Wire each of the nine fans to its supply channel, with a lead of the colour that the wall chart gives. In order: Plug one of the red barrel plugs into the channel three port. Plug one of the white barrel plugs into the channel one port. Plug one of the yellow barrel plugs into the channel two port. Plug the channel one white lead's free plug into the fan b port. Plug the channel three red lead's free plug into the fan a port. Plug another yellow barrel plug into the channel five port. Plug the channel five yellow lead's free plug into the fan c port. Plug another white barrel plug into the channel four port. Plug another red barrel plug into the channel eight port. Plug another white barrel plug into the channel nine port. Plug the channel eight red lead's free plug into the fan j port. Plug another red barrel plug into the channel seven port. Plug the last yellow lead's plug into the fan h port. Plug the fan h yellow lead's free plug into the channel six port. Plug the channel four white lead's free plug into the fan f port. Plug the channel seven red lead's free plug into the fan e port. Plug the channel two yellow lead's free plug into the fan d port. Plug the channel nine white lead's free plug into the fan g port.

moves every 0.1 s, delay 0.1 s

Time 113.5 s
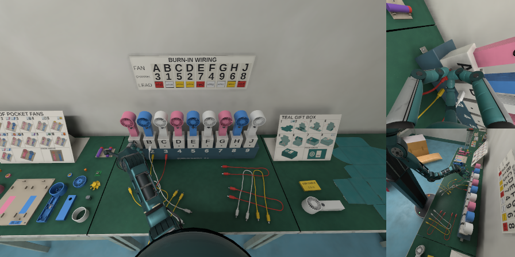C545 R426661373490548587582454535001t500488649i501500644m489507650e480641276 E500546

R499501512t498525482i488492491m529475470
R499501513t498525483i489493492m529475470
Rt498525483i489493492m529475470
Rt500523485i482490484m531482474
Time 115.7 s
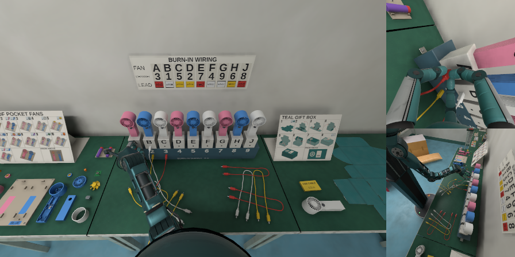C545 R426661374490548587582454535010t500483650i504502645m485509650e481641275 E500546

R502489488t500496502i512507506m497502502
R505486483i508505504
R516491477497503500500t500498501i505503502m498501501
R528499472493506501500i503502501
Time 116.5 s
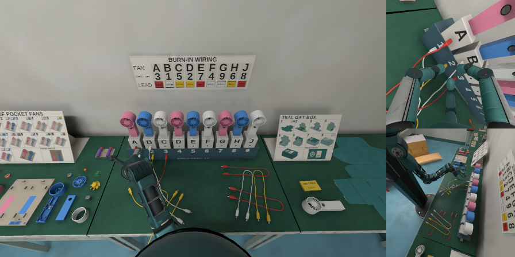C545 R442658355497559581586460532028t500478652i519511652m480511652e489647263 E500546

R544509465489510502500
R543509465489510501500
R543508465488511501500
R543508465488511501500
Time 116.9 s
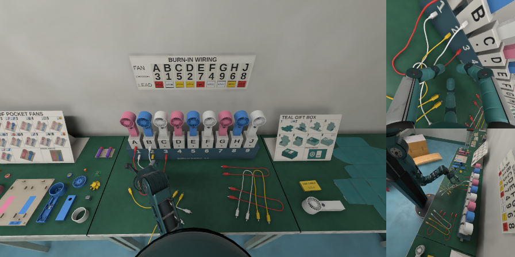C545 R460662340505571570591468526029t500477652i520511652m480511652e497649252 E500546

R542508466489511500500
R539507467490511500500
R532506472491509500500
R523504480493507500500
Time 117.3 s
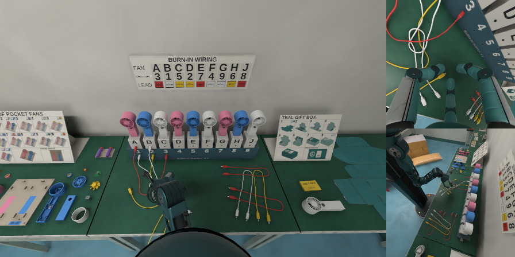C545 R478665325514581557595472516029t500477652i520511652m480511652e501650242 E500546

R512503490496504500500
R504501497
hold
R500500500
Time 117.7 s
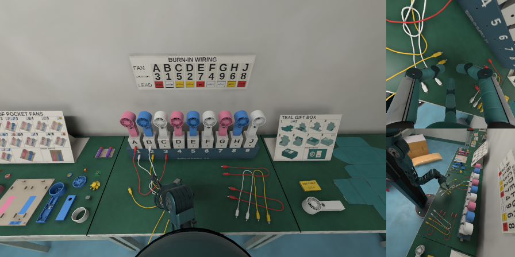C545 R484667319517585551596474512029t500477652i520511652m480511652e502650238 E500546

R500501500
R500505500e500505500
R500513500e500513500
R500521500e500520499
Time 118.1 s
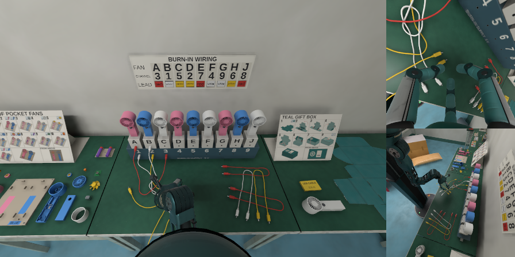C545 R484667319517585551596473512029t500477652i520511652m480511652e502649238 E500546

R500525500e500522498
R500525500e500522498
R500522500e500521500
R500515500e499521504
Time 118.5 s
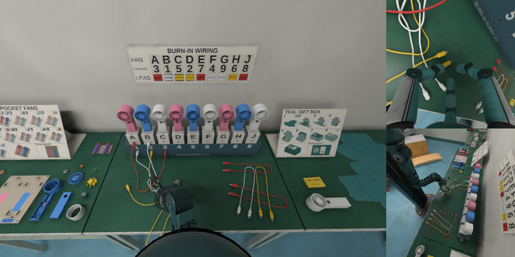C545 R485668319517585550596473512029t500477652i520511652m480511652e502649237 E500546

R500507500e499513504
hold
hold
hold
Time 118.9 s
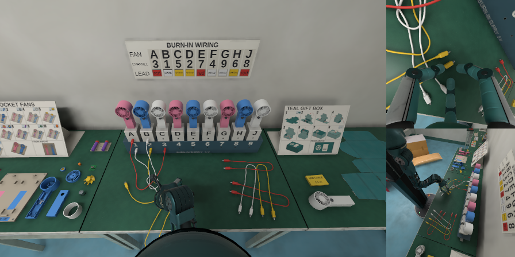C545 R485666319517585551596473512029t500477652i520511652m480511652e502650238 E500546

hold
R502504504504498498500
R504509509509495497500
R504513509512493497500
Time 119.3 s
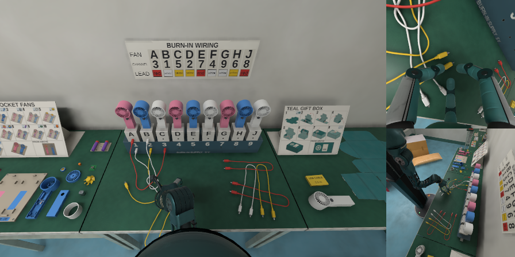C545 R485667320518582554595471513029t500477652i520511652m480511652e502650237 E500546

R504515507512493497500
R503516505509496497500
R502515503505498498500
R500512502
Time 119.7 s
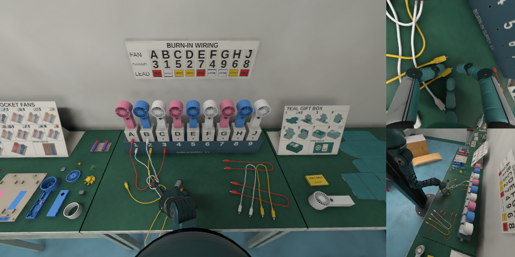C545 R486674324516573567592465515029t500477652i520511652m480511652e503649228 E500546

R500507501
R500505500500500500500
hold
Rt500502501i496497500m504498500
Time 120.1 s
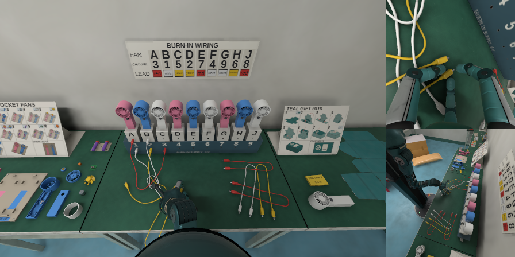C545 R486675325516571568592465515027t500479651i520511652m481511652e504648226 E500546

hold
Rt500503501i495497500
Rt500500501i499499500
Rt500509496i485492492m514492493
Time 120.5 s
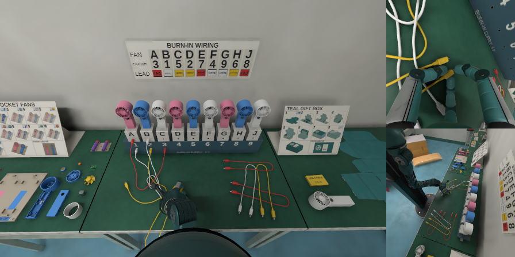C545 R486676324515571568592465516018t500484651i515509653m485509652e504648226 E500546

Rt500520489i473484481m527485482
Rt500524486i470483476m530482476
Rt500521487i482489485m527484479
R500499499t500524484i480489483m530482474
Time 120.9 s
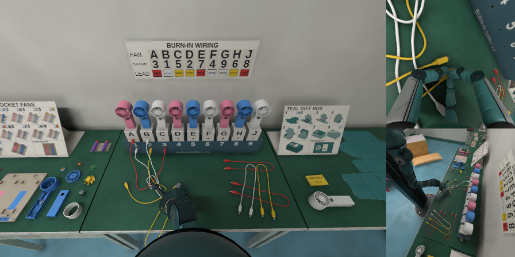C545 R486676324516571568592465516003t500487650i503501645m489506650e504648226 E500546

R500494499t500525483i481489484m531482473
R500486499i482489485m531481472
R500478500t500520488i488493492m526484479
R500480500t500517490i492495495m522486483
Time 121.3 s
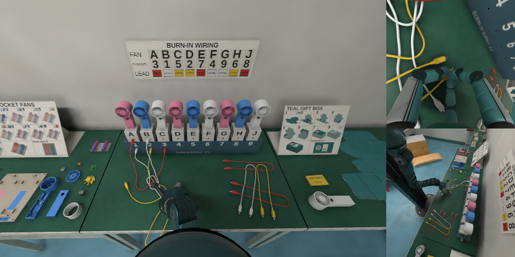C545 R486672324516572568592465516001t500487650i501501644m489506650e504648226 E500546

R500490500i493495495m522485483
Rm522485483
Ri493495496m522485483
Rm522484483
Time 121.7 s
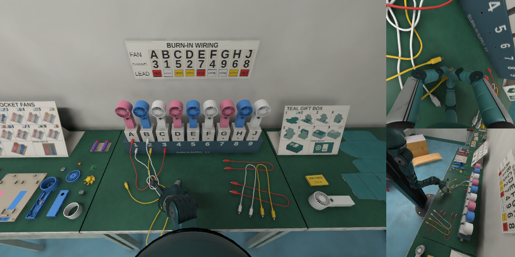C545 R486668324516572568592465516002t500487650i501501644m489507650e503649229 E500546

R502497505501498500500m522484483
R505492513504496500500m522484483
R509491524506493499500m522483482
R513493536508491498500t499518489i494496496m522483482
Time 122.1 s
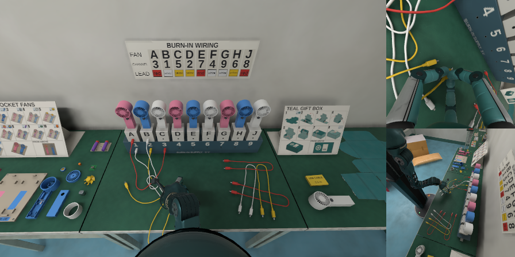C545 R488666328513569571592464518001t500487650i501500645m489507651e502649231 E500546

R516497545509490498500t499518489i494496496m522483482
R518499548509489498500t499518489i494496496m522482482
R520500548509489498500t499518489i494496496m522482482
R520501546509489499500t499521487i491494494m525480478
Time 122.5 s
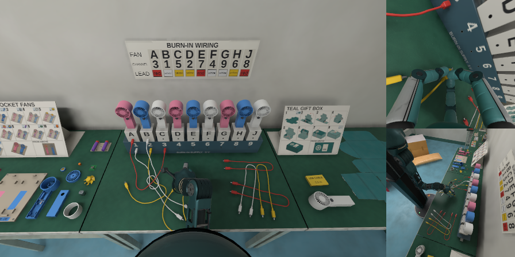C545 R494664347503559580587459527001t500487650i501500645m489507651e501650244 E500546

R517502540508491499500t499519488i493495495m523481480
R513501532507493499500t499522486i490493493m526479476
R509500520504495499500t499525483i487492490m529478472
R504500508t499524484i488492491m528478473
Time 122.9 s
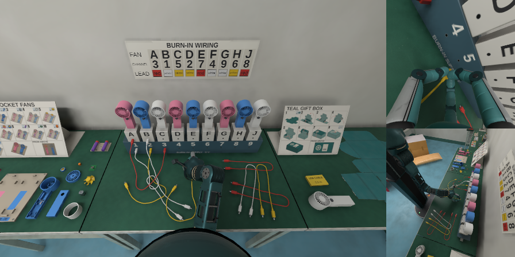C545 R501664363493550586582454533001t500487650i501500645m489506650e504649257 E500546

Rt499519488i495496497m522481480
Rt499518489i496497498m522481481
Rt499519489i497497499m522480481
R500501504501500500500t499519488i497497498m522480480
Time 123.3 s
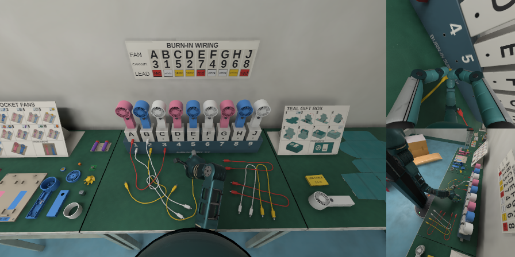C545 R501664364492550586582454534001t500487650i501500645m489507651e505648260 E500546

R499501512503500500500t499519488i497497498m522480480
R499501516504500500500t499519488i497497498m522480480
R500501515t499519488i497497498m522480480
R500501512t499519488i497497498m522480480
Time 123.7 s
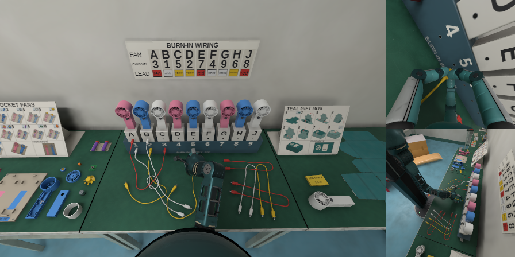C545 R501665369492546588582453532002t500487650i501501645m489506650e505648261 E500546

R500500509t499519488i497497499m522479480
R500500506t499519488i498497499m522479480
R499502504t499520488i498497499m522479480
R499502505t499521487i496496498m523478478
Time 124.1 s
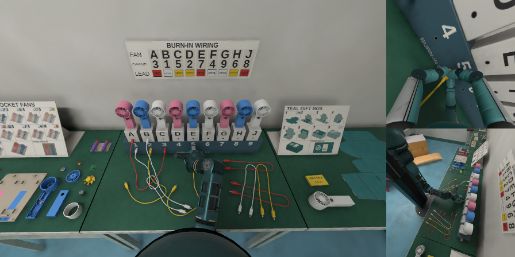C545 R501665372492547588582453532002t500487650i501501646m489507650e506647265 E500546

R500500507t499524484i493495495m527477474
R500499507t499526482i489492492m529476470
Rt499527480i488492490m531475468
Rt499527481i488492491m531475468
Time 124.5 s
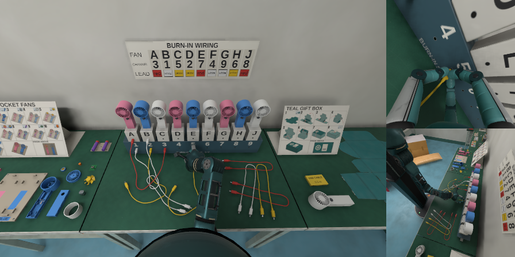C545 R501665374492547588582453532001t500488650i501501646m489506650e506647267 E500546

R499501505t498527481i489492491m531475468
R499501505501499499500t498526482i489492492m530475469
Rt498525482m530475469
Rt498526482i489493492m530475469
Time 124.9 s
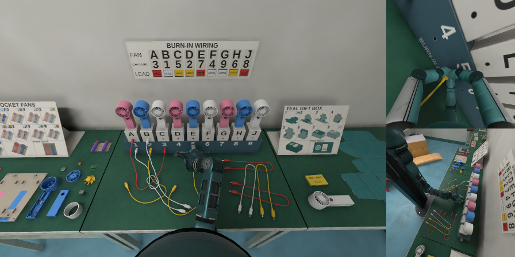C545 R501665374492546588581452533001t500488649i501501645m489507650e506647267 E500546

Rt498527481i489493492m530474468
R499501506t498526481i490493492m530474468
R499501508t498526482i490493492m530474469
R499501511t498526482i490493493m529475470
R499501513t498525483m529474470
R499501513t498525483i491493494m529474469
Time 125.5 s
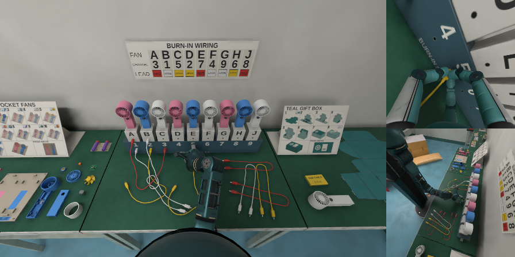C545 R501665375492546588581452533001t500488649i501501645m489507650e506647268 E500546

Rt500523485i480488481m532482473
R500502507
R500502504
R500502500
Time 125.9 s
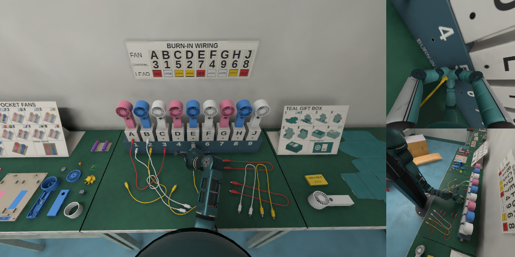C545 R501665376492546588581452533001t500488649i501500645m489507650e506646269 E500546

R500502497
R500502497
hold
hold
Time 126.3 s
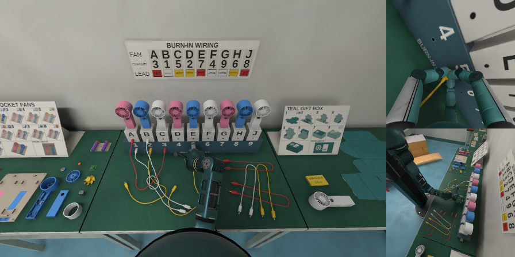C545 R501665374492546589581452532001t500488649i500500645m489507650e506647266 E500546

Rt500513493i490494492m518490488
R500501500t500499500i499500500m501500500
R500501500i501500500m499500500
R500501500t500499500i502501500m499501500
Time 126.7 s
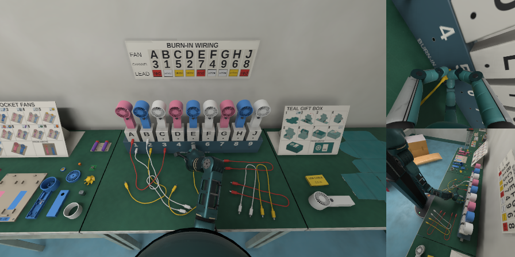C545 R501665374492546589581452533003t500486650i501500645m488507651e506647267 E500546

Rt500499499i503501500m499501499
Rt500498500i503502501m498501500
Rt500497500i503502501m497502500
hold
Rt500498501i508504503
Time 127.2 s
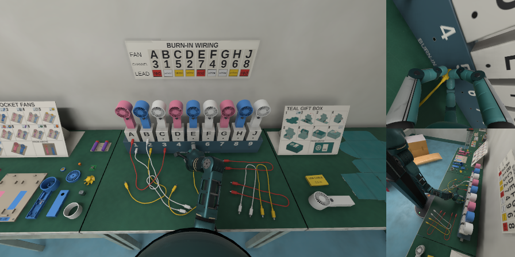C545 R501665374492546588581452533009t500483650i504502645m485509651e506647266 E500546

R500498497t500497501i511506504m498501501
R501495493t500497502i511506505m497502502
R502489487t500497501i508505504
R501485482500501500500t500498501i505503503
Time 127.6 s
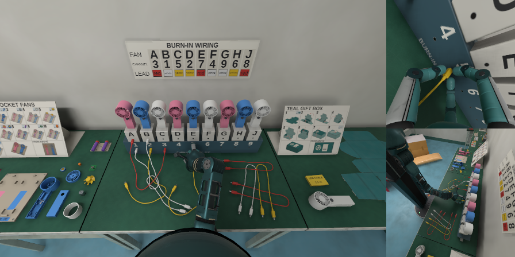C545 R501665373492546588581452533021t500480651i514508649m482510652e506647265 E500546

R492488473498506500500i503502501
R483494466495511500500i502501501
R474499459494514501500
R471502456493515501500
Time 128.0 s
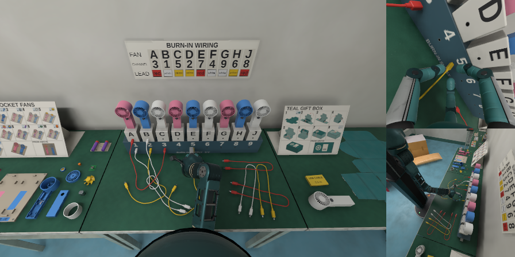C545 R498660362499549587584453528027t500478652i519511652m481511653e503649256 E500546

R471505454493515502500
R472506454494515502500
R473507454494515502500
R474507455494514503500
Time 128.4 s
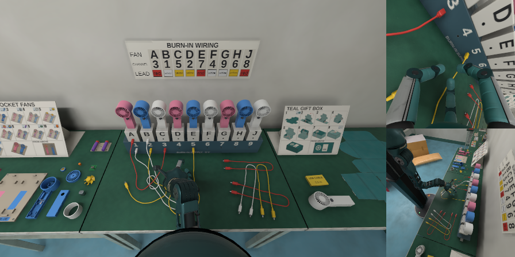C545 R487662342517558580589456512028t500478652i519511653m481511653e501650240 E500546

R476507457495512504500
R479507460495511504500
R484506467496509503500
R488505476497506502500
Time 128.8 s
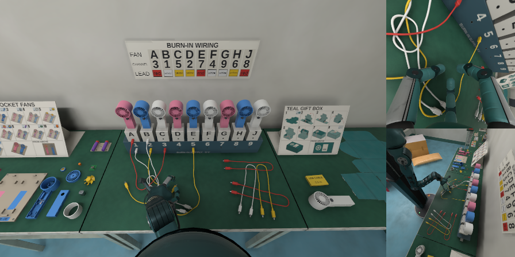C545 R477665324529564571592461498028t500478652i519511653m481511653e508649232 E500546

R493503488
R498501496
hold
hold
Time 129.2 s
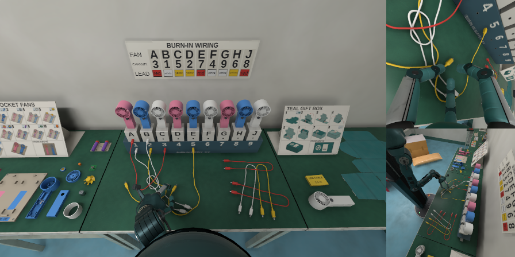C545 R474666317532566568592462494028t500478652i519511653m481511653e511649231 E500546

R504504510500501500500
R509508519500502501500
R511513523500502501500
R510516521500502500500
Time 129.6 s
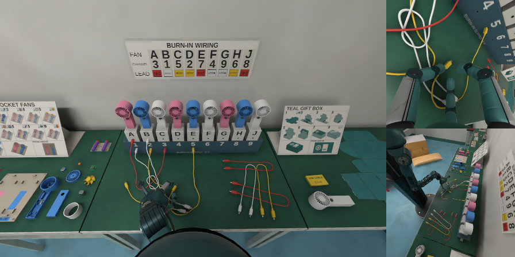C545 R476668322532567567593463492028t500478652i519511653m481511653e509649232 E500546

R507517514
R504514507
R501510502
R500506500
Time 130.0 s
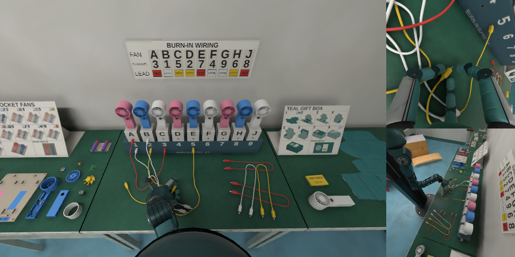C545 R479675327533567567592463491028t500478652i519511653m481511653e507649232 E500546

R500505500t500498501
hold
Rt500503501i495497500m504498500
hold
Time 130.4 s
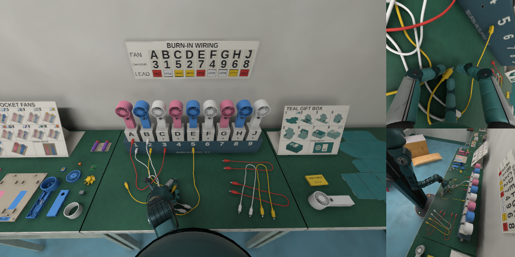C545 R478675328533566567592463491026t500479652i519511653m482511652e507649233 E500546

Rt500503501i495497500m504498500
R502503499t500504498i492495496m507496497
Rt500516492i478487486m521488487
Rt500516492i479488486m521488487
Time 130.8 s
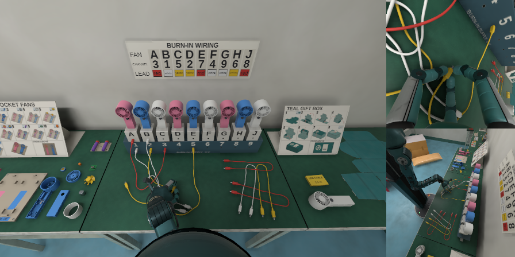C545 R478676327533567567592463491011t500486651i510506650m487507651e507649232 E500546

R500498500t500522487i478488482m527484479
R500493500t500526483i477487480m532482473
R500485500m532481472
R500478500t500521487i486492489m527484479
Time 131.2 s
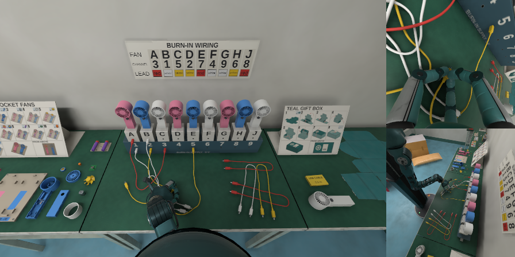C545 R479674327533567567592463491001t500487650i501501645m489506650e507649232 E500546

R500480500t500518489i490494493m523486483
R500490500m523486483
Ri490494493m523485483
Rm523485483
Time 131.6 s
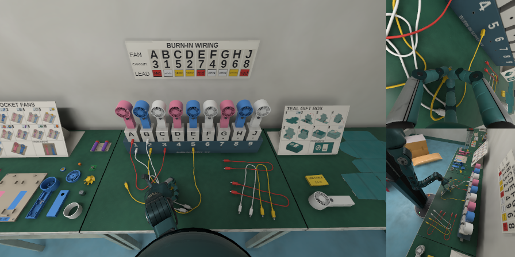C545 R479668327533567567592463491002t500487651i501501645m489506651e506650235 E500546

Rm523485483
Rm523484483
R500498500i491494493m523484483
R500493500m523484482e500492500
R500485500i491494493m522484482e500484499
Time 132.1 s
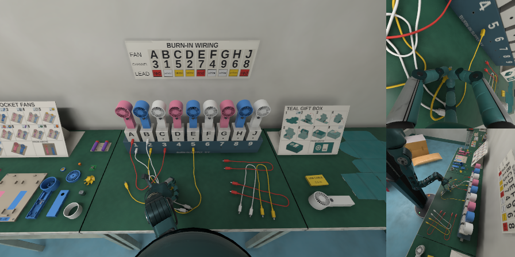C545 R479667327533567567592463491002t500487651i501501645m489506651e505650235 E500546

R500478500m522483482e500479500
R500474500t499519489m522483482e499479502
R500474500t499519489i491494494m522483482e499479502
R500477500t499519489i491494494m522483482e499479501
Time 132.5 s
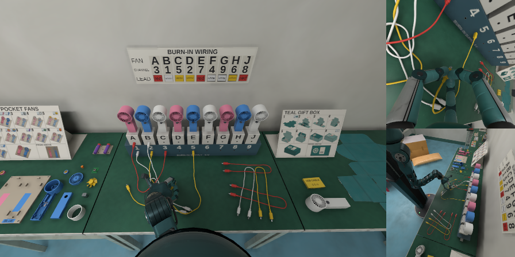C545 R479667327533567567592463491002t500487651i501501645m489506651e505650235 E500546

R500480500t499519489i491494494m522483482e500479500
R500480500t499519489i491494494m522482482e500479500
R500480500t499519489i492494494m522482482e500479499
R500484500t499519489i492494494m522482482e501479498
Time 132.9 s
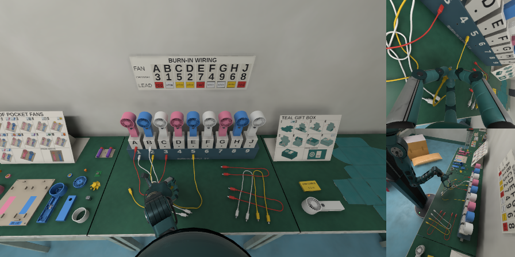C545 R479666327533567567592463491002t500487651i501501646m489506651e505650236 E500546

R500492500t499519489i492494494m522482482e502485497
Rt499519488i492494494m522481482
Rt499520488i492495494m522481481
Rt499520488i493495494m522481481
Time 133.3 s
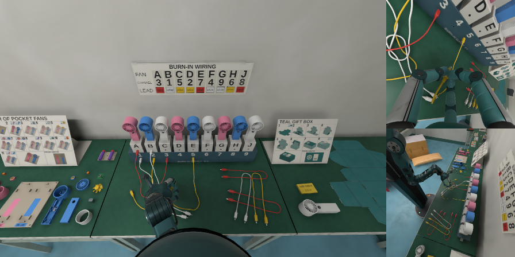C545 R479668327533567567592463491002t500487651i501501646m489506651e506650235 E500546

Rt499520488i493495495m522481481
R500499500t499520488i493495495m522481481
R503492500t499520488i493495495m522481481
R507481500t499520488i493495496m522481481
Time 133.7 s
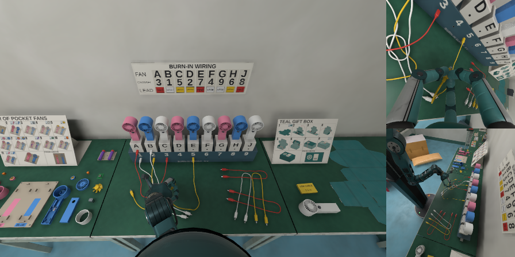C545 R479668327533567567592463491002t500487651i501501646m489506651e506650235 E500546

R509471503t499520488i494495496m522480481
R509464507t499520488i494495496m522480481
R501473517503495499500t499521487i493495495m523480480
R490491529508487498500t499521486i493495495m523479479
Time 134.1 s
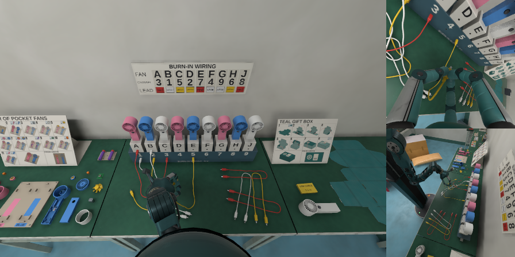C545 R482657329533567567592463491002t500487651i501501646m489506651e502650240 E500546

R481509539511482498500t499521486i494495495m523479479
R476519545512481498500t499523485i492494494m524479477
R475524546512481497500t499525483i489492491m528477473
R475526545512482497500t499528481i486491489m530476470
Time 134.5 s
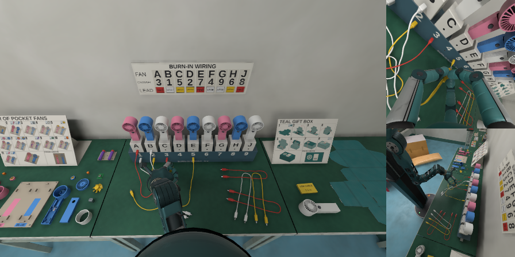C545 R475658344518556581592460507001t500487650i501501646m489506651e500650245 E500546

R478523539511485498500t499528480i486491489m531475469
R483518530508488499500t499528480i486491489m531475469
R489511518505493499500t499528480i486491489m531475469
Rt499528480i486491489m531475469
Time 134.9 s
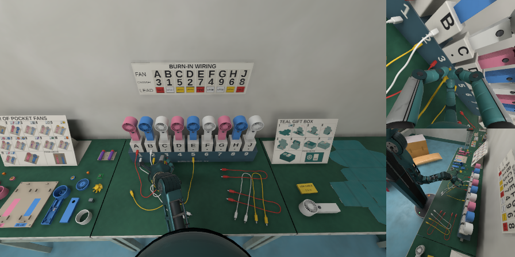C545 R465667361501543590587455520001t500488650i501501645m489506650e499650251 E500546

R499501500501499500500t499528480i487491490m530475469
Rt498523485i494495496m524478477
Rt498521487i497497499m522479480
Rt498521487i497497499m522478480
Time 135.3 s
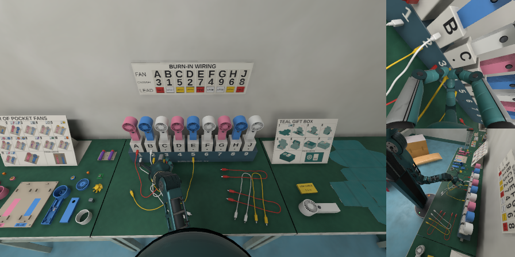C545 R464668363499540591586454521001t500487650i501501646m489506650e498650252 E500546

R499501506501499500500t498521486i497497498m522478479
R499501514503498499500t498521486i497497497m522478479
R499501517503499499500t498521486i497497497m522478479
R500501516t498521487i497497498m522478480
